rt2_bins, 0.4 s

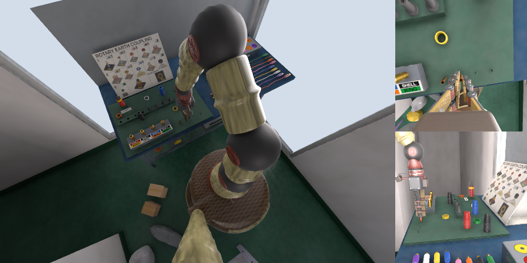R 476 -12 921, 0 0 -100, -12 -99 0, 5. Camera 30 162 1737, 36 -20 -91, -48 -88 0

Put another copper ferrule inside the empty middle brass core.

0 129 136 157 128 126 136 255
